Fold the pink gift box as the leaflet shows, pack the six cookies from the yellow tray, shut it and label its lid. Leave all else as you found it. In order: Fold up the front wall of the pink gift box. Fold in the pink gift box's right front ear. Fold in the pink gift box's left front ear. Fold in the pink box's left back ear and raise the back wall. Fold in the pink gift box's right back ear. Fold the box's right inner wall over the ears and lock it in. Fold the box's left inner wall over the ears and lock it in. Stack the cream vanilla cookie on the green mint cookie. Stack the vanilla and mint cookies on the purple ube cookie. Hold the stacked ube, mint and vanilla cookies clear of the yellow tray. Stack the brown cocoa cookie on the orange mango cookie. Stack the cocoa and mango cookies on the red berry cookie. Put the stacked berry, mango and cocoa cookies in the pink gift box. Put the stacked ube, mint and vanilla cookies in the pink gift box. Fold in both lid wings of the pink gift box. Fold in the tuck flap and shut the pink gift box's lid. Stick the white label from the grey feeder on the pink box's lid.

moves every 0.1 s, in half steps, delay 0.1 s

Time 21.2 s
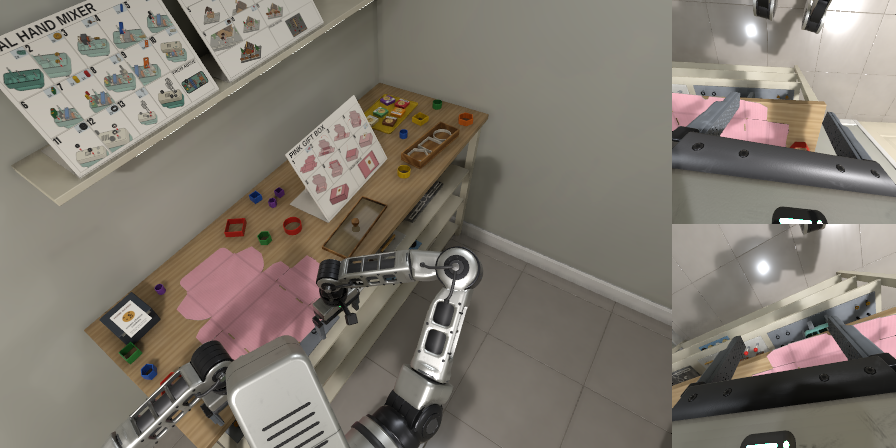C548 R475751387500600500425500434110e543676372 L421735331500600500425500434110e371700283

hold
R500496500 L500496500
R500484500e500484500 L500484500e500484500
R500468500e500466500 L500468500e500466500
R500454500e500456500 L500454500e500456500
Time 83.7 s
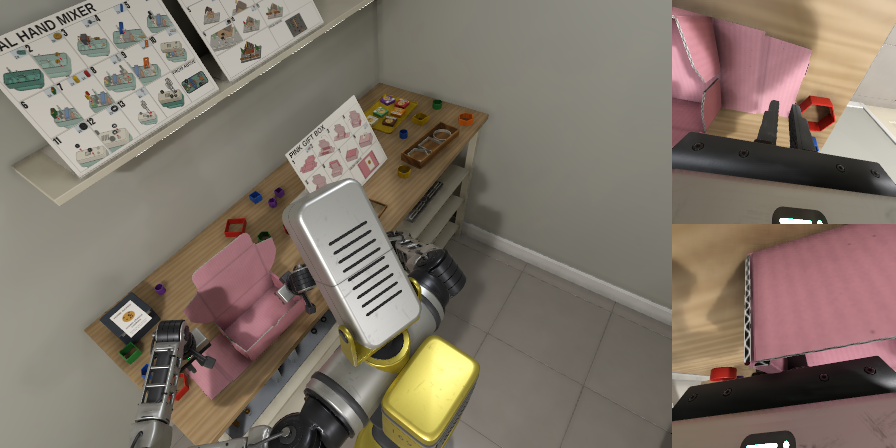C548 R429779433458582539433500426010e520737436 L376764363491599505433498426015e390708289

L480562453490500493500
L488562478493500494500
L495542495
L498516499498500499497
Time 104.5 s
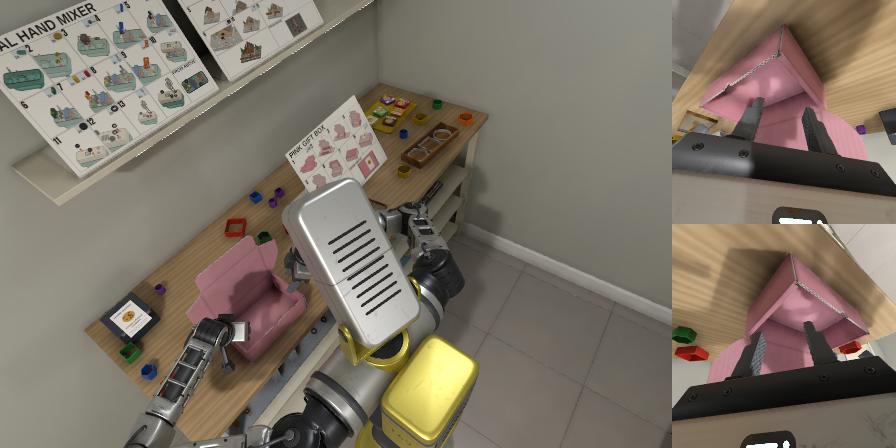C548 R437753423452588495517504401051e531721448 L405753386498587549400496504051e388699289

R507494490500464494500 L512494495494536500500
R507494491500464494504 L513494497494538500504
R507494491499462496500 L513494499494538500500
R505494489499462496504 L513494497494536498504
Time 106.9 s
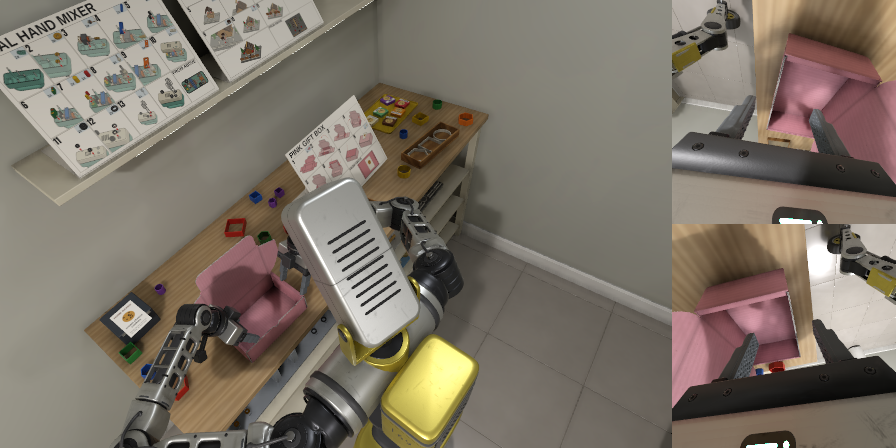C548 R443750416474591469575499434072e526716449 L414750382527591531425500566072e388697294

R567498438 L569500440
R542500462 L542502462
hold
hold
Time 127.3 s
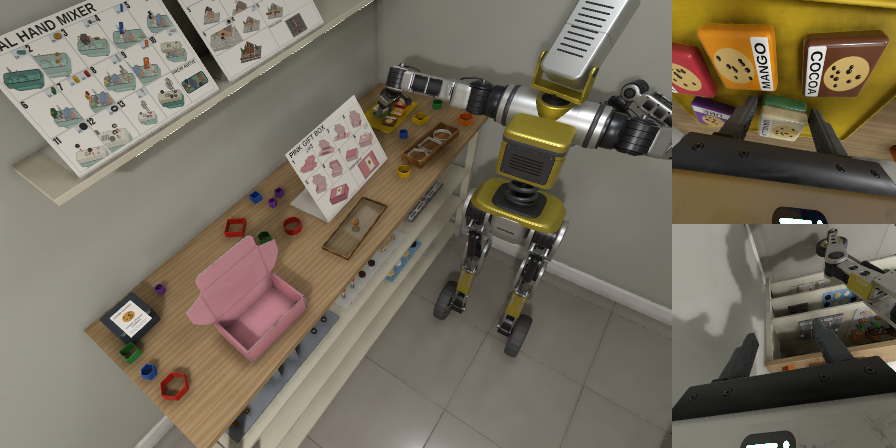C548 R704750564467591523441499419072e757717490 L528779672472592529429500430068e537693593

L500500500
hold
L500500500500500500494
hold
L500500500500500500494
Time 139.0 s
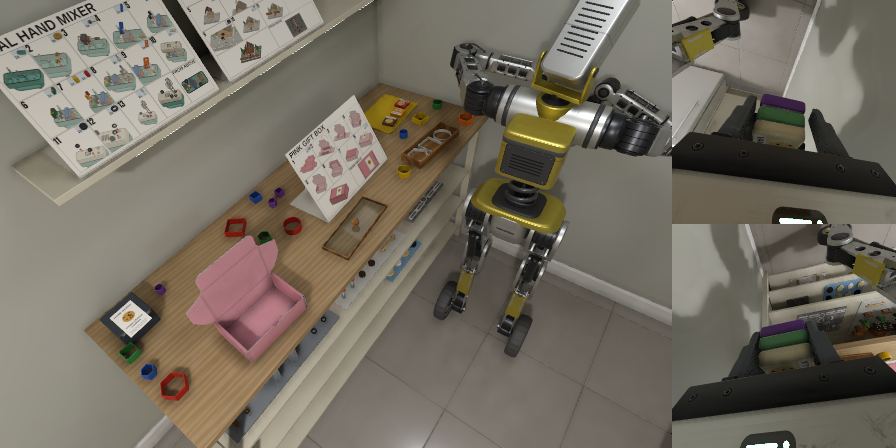C548 R689753575467591524441500419056e751722508 L684752579533591477558499581070e600695623

L463496527
L430494551500496500500
L416494562500484500500
R505498497 L421494561498474499500
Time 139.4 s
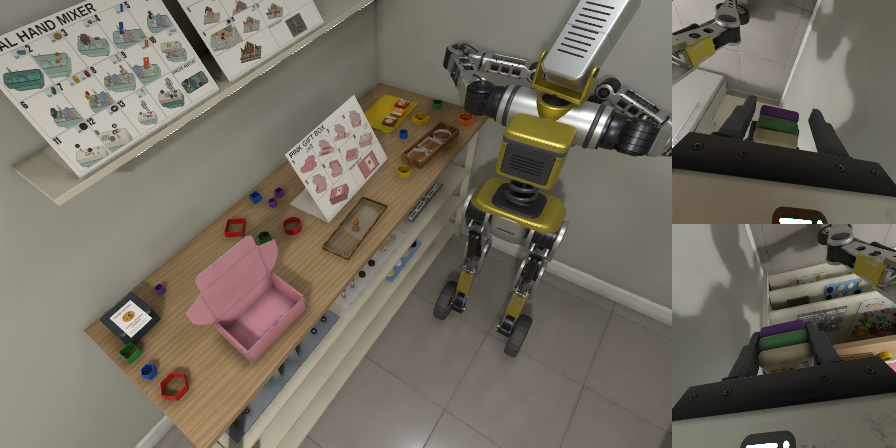C548 R689753575467591524441500419056e751722508 L676751585534591477557499582070e590694623

R531498478500504500500 L431494553500466500500
R554500461500510500500 L441496546500464500500e418490473
R551500466500518500500 L447496541499462502500
R534498482500526500500 L447496541499462502500
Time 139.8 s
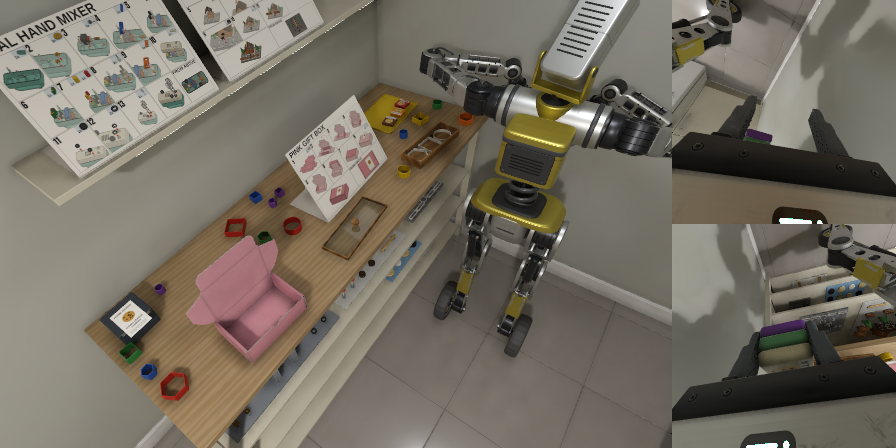C548 R695752570468591525439500421056e754721500 L661750596539591485537500593070e569693618

R518498495500530500500 L444496543500462500500
R513498499500532500500 L446496543500462500500
R510498501500532500500 L447496541500462500500
R510498501500532500500 L447496541500462500500
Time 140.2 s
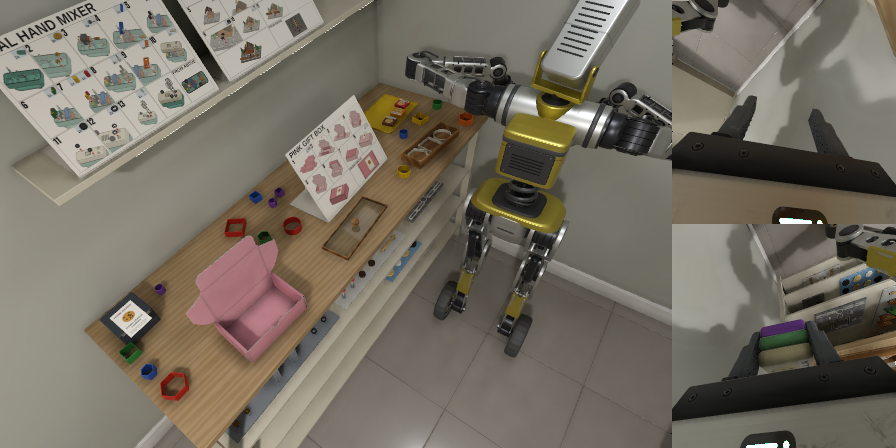C548 R700752568474591531423500436056e755721494 L649749605541591496509500600070e555693610

R510496501500532500500 L447496541500462500500
R510496501500532500500 L447496539499462502500
R508498500500530500500 L446496537499462502500
R508498500500530500500 L447498535500462500500
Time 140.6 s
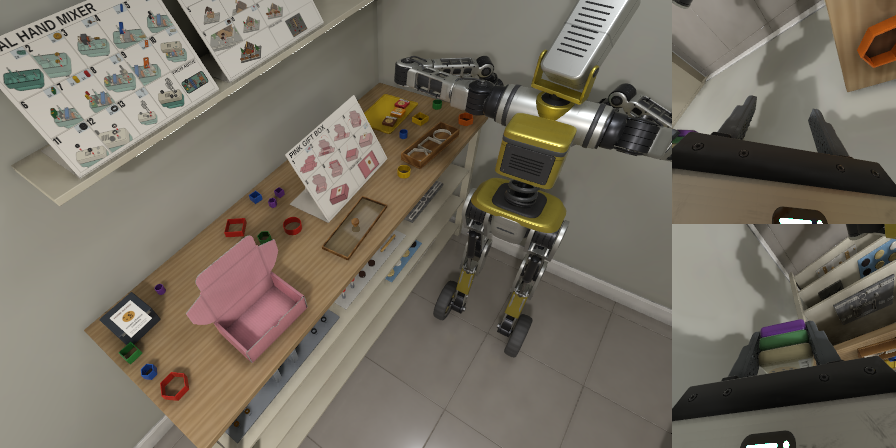C548 R702752568482591537410500456056e755721494 L638748614540591508481500598070e544692601

R508498500500532500500 L447498535500462500500
R510498501500532500500 L447498533500462500500
R510498501500530500500 L446500531500462500500
R508498500500530500500 L446500531500462500500
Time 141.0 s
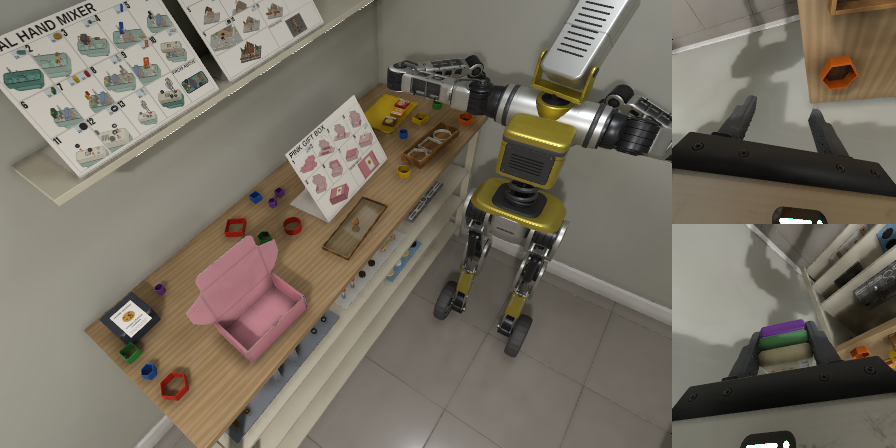C548 R704751569491591540402500478056e754722495 L626748621537591519454500589070e536692592

R508498502500532500500 L446498529499462502500e478504469
R508498500500532500500e498500514 L448500529499462502500e482508468
R510496501500532500500 L449500527500462500500
R510496501500530500500 L447500527502462501500
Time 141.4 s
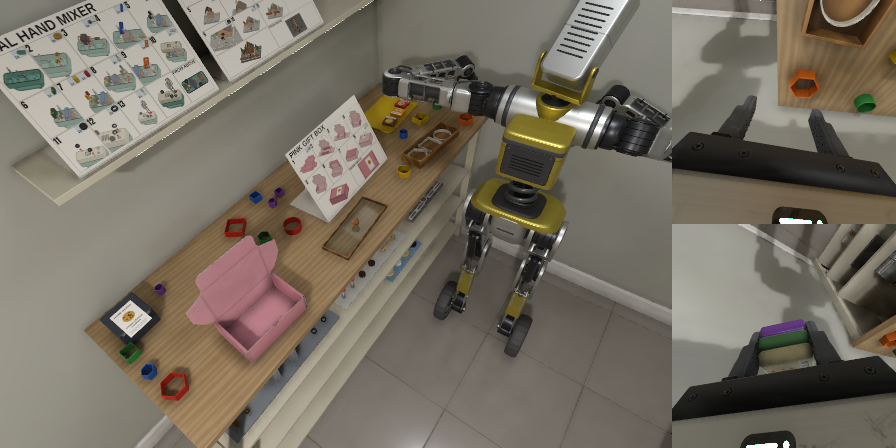C548 R706751569501591541400500501056e754723497 L615748627530591528431500572070e532692584

R508500500500530500500 L445502524500462500500
R510498501500532500500 L447502525500462500500
R508498500500532500500 L448502523500462500500
R510498501500532500500 L447502520500462500500
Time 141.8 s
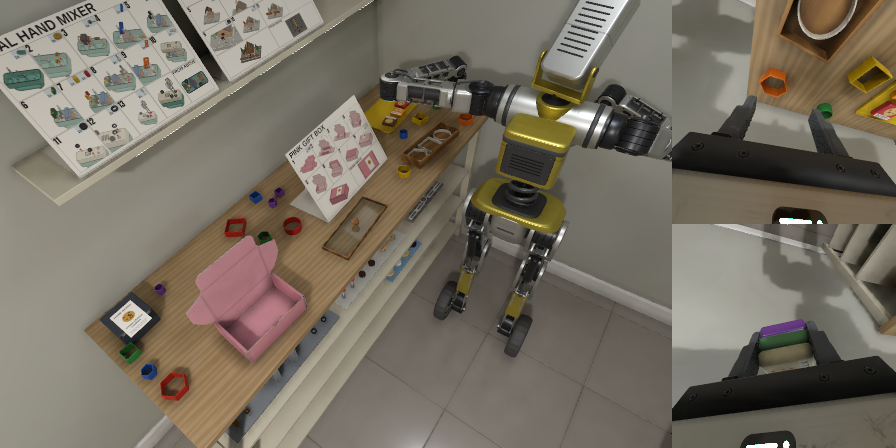C548 R708751569510591539403500524056e752724500 L603748633521591535413501550070e529692578

R508498500500530500500e497494520 L447502520500462500500
R510496501501530498500e505480520 L447502520499462502500
R510496501500532500500e504476522 L447504520499462502500
R508498500500530500500e502478521 L447504520500462500500
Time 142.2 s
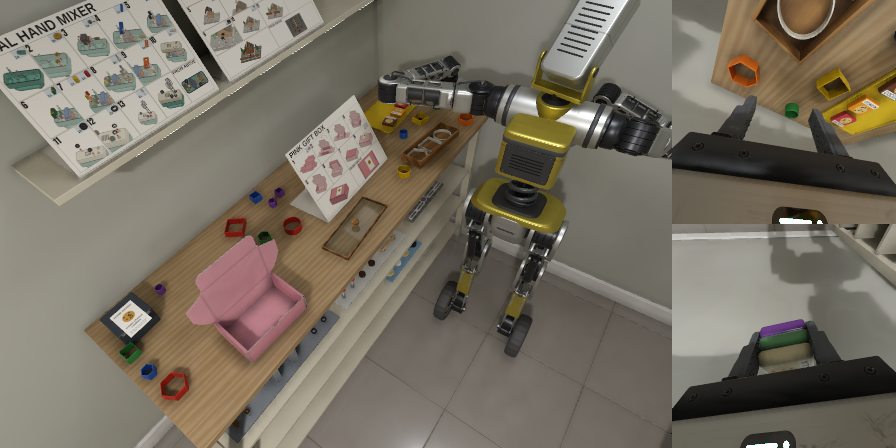C548 R710750569519591536411500546056e752723504 L592748637510591539403500524070e527691574

R504500501500518500500e503486513 L447506518500462500500
L447506518500462500500
L448506517500462500500
R500498500 L448508517500462500500
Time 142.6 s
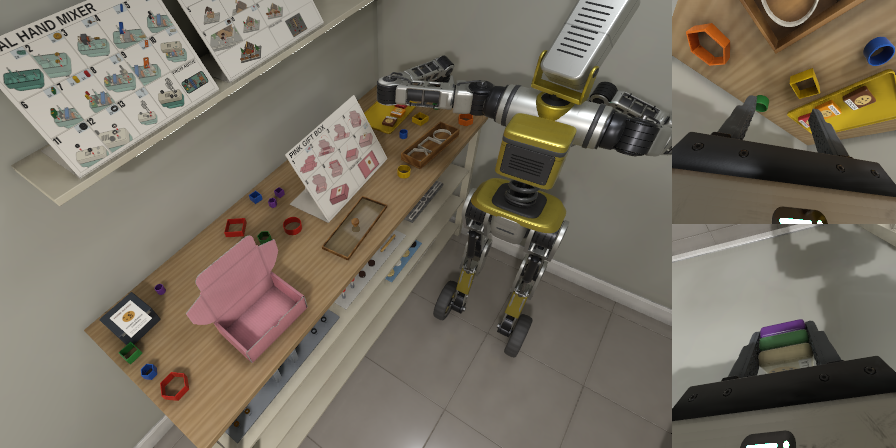C548 R711750569524591533419500559056e752720507 L580749641499591541400501495070e526691572

L448508517500462500500e499504502
L448510517500462500500e499506502
L448510515500462500500e499504504
L449512513500462500500e501500504
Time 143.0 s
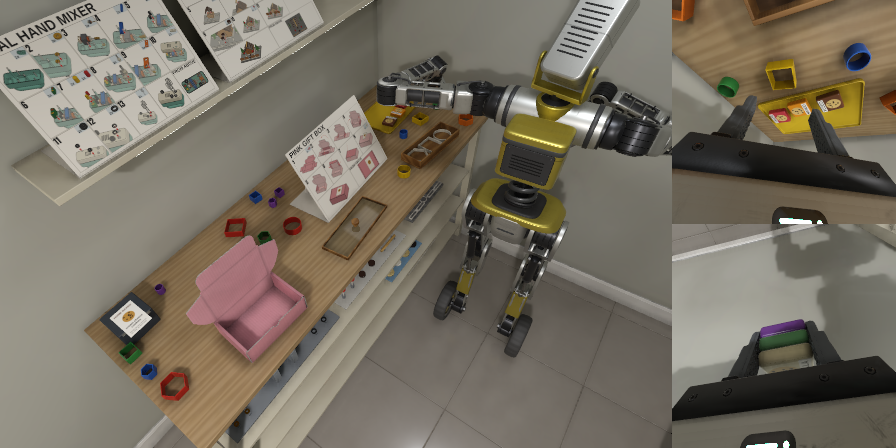C548 R711750569524591533419500558056e752720507 L569751645487592538406501467070e526692572

L449512513499462502500e500500506
L447514510499462502500e502500507
Re498500499 L447514510500462500500e503502505
L447514512500462500500
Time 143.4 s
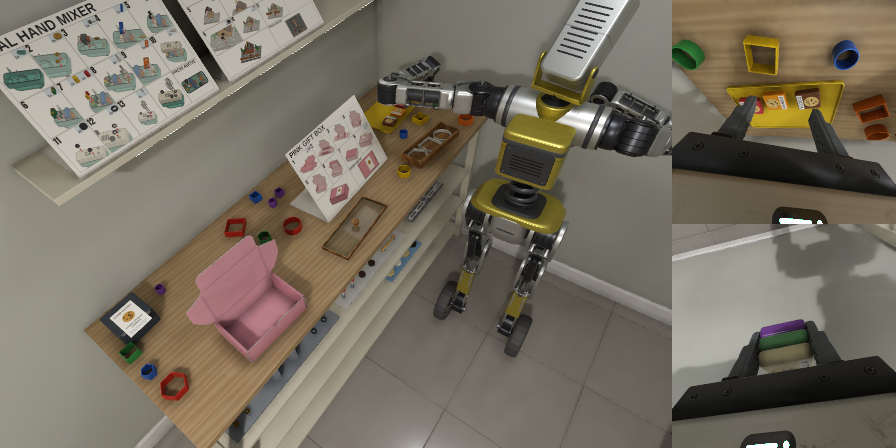C548 R711750569524591533419500558056e752720507 L558754647477592533419500442070e527692573

L446518514502462501500
L444528514500464500500
L441544517500464500500
L441554519500464500500
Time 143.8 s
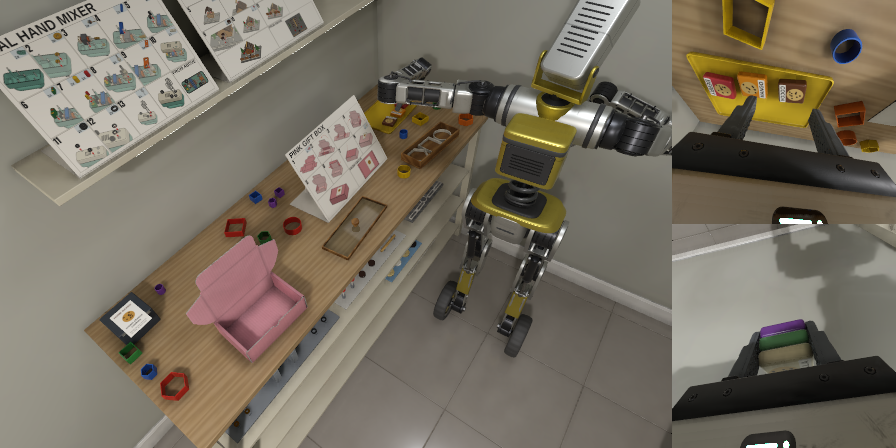C548 R711750569524591533419500558056e752720507 L546758650469592525438500422070e528692575

L461536514500478500500
L486512504
hold
hold
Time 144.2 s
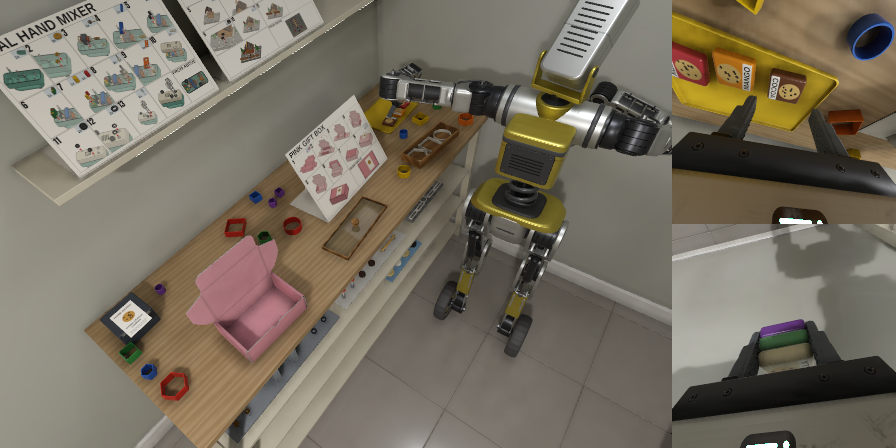C548 R711750569524591533419500558056e752720507 L538766653465592519452500412070e529692579

hold
hold
L500500500
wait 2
L500546500
L502586499
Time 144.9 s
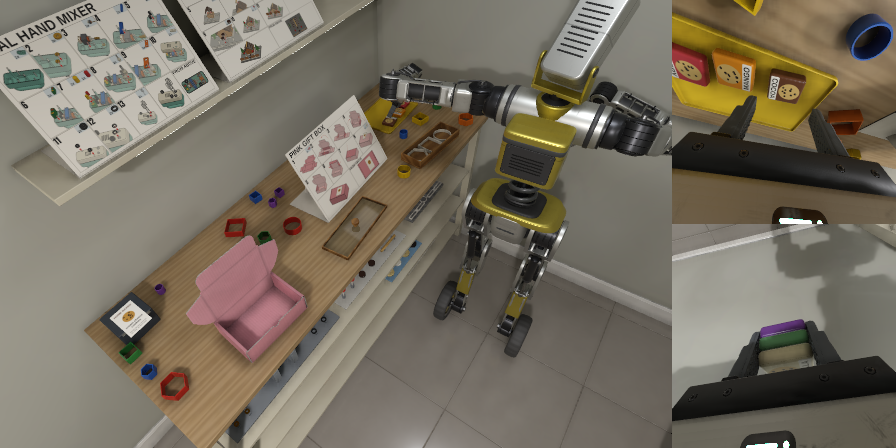C548 R711750569524591533419500558056e752720507 L538767653465592520452501412070e529692579

L500574500
L500536500
L501512498
hold
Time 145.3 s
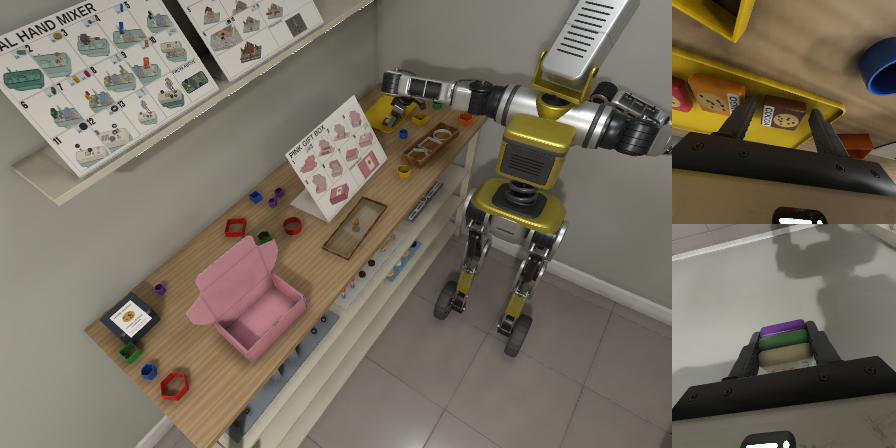C548 R711750569524591533419500558056e752720507 L538780652465592519452500412070e532692585

hold
L500498500500500500494
hold
hold
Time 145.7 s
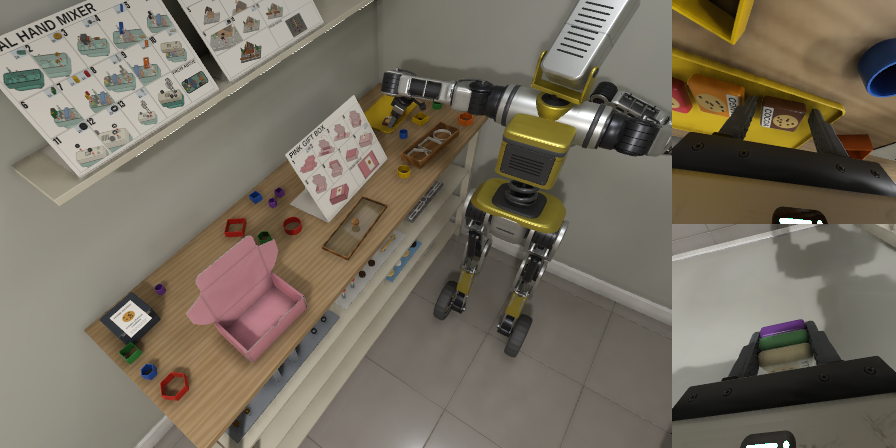C548 R711750569524591533419500558056e752720507 L538780652465592519452500412064e532692585

L500500500500500500494
hold
L500500500500500500494
hold
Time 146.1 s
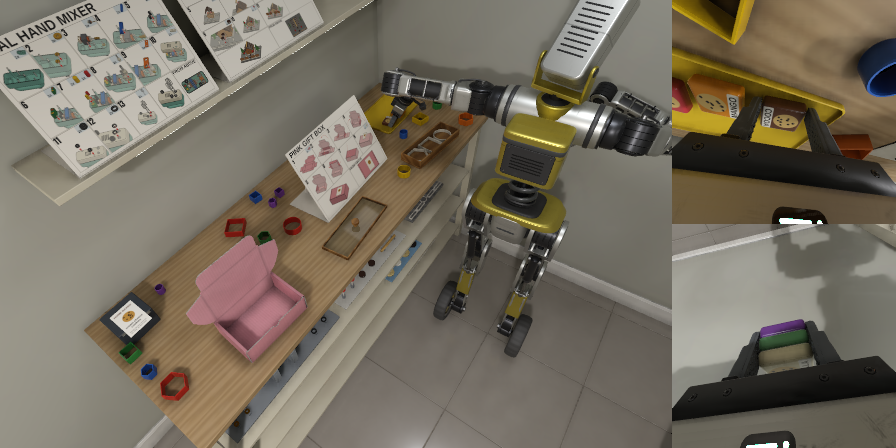C548 R711750569524591533419500558056e752720507 L538780652465592520452500412056e532692585

hold
hold
L500500500500500500494
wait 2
L501464502
L504430507e488500476
L519424528500504500500e499504496
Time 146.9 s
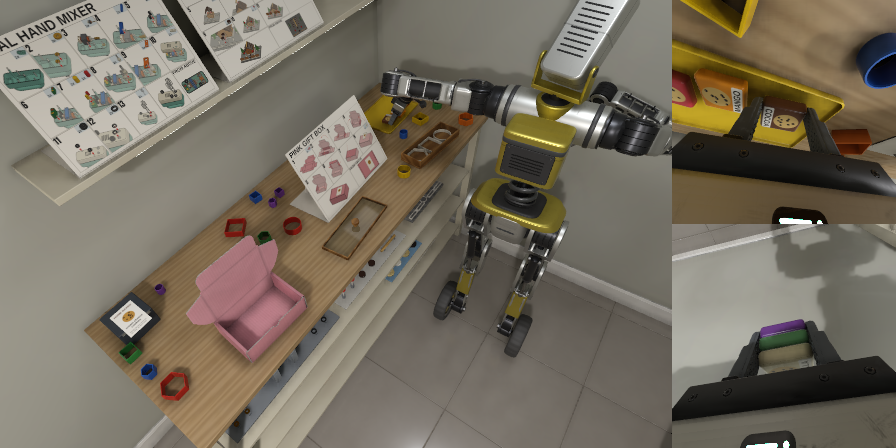C548 R711750569524591533419500558056e752720507 L538775653465592520452500412055e531692584

L537440554500506500500e517506530
L552456575499508502500
L553468577499508502500
L536482550
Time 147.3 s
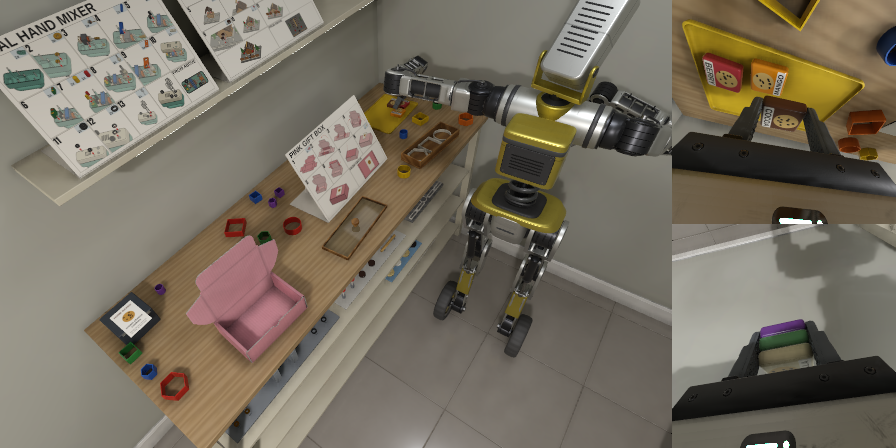C548 R711750569524591533419500558056e752720507 L546763665465591521448500415055e534693588

hold
hold
hold
hold
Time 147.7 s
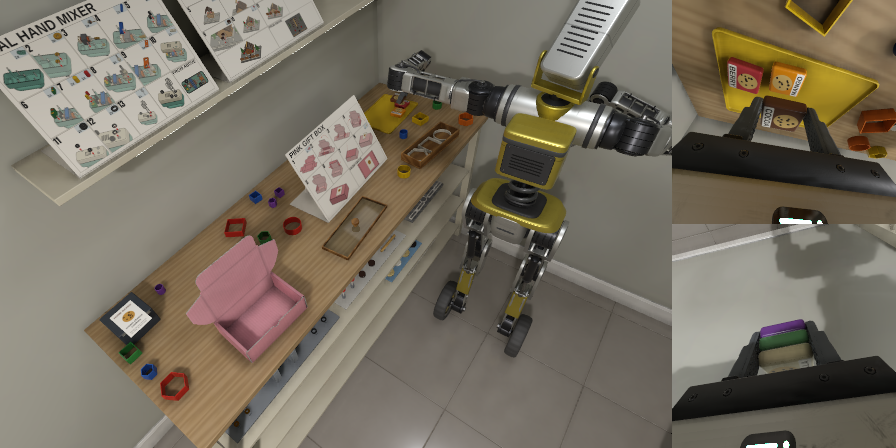C548 R711750569524591533419500558056e752720507 L549761669466591521447500415055e538693594

L500500500
L500512500
L500534500
L502552501
L502556501
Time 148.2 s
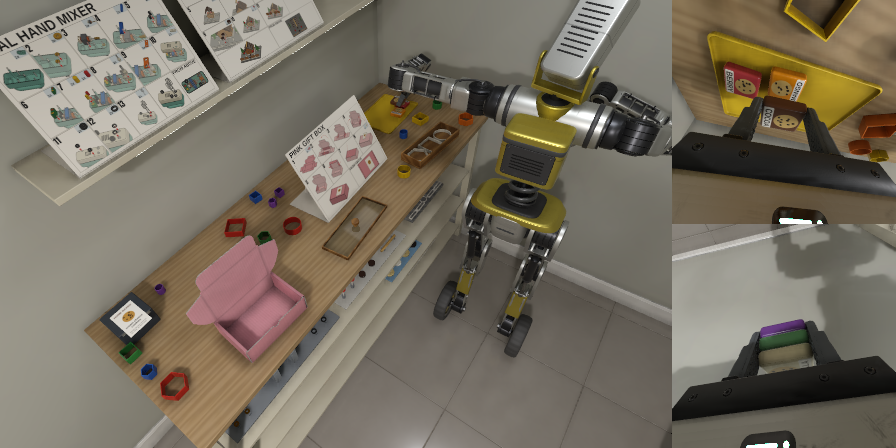C548 R711750569524591533419500558056e752720507 L549766669465591521447500415055e539693595

L500548500
L500530500
L500516500
hold
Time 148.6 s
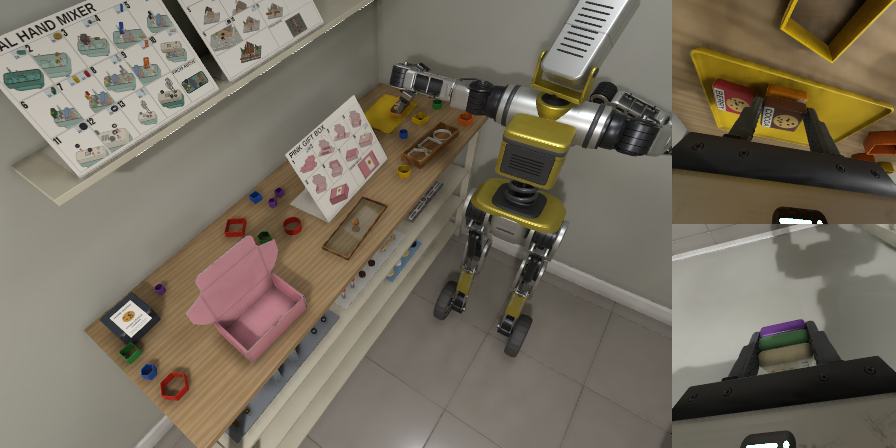C548 R711750569524591533419500558056e752720507 L549775669466591521447500415055e541694598

L500500500500500500514
L500500500500500500509
hold
hold
